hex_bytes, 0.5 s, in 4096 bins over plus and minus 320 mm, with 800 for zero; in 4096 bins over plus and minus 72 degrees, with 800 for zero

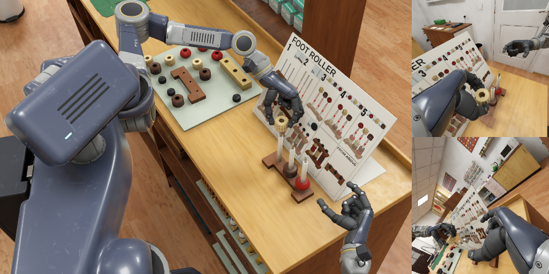R 225 950 557, -49 0 87, 87 0 49, 50, tips 15 3 124, 15 91 125, 6 44 75, -10 40 66, -21 39 60. L 115 932 786, -9 87 -49, -98 0 19, 35, tips 15 -23 124, 24 -73 125, 6 -73 125, -10 -43 56, -22 -42 51. Base. Camera 1972, -8 78 62, 100 10 0

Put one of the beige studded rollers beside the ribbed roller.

8008008008008008007B680080080080080080080080080080080080080080080077F800918800800800CA6800800800800800800800800800800800800800800800800800800
